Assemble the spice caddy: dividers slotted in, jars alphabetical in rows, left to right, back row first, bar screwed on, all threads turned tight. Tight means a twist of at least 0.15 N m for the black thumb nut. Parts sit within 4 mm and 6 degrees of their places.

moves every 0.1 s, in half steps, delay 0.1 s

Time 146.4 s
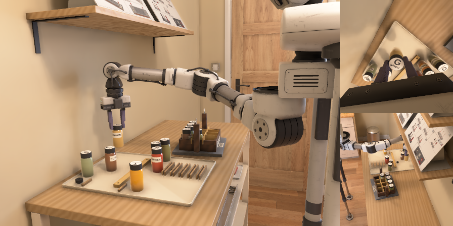C511 R444570538500600500588500547038e532526522

R600480539
R600478539
R600480539
R600478539
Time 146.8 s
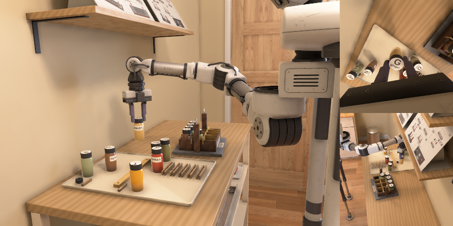C511 R465566546500600500588500547038e552522528

R600478539
R600478539
R599480540
R599480540
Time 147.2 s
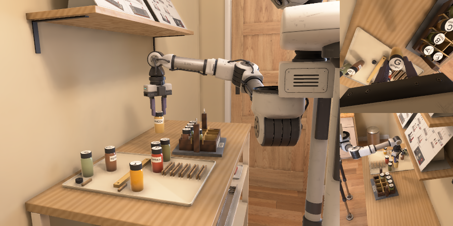C511 R486561555500600500588500547038e571520529

R600484539
R600490539
R600496539
R597500539
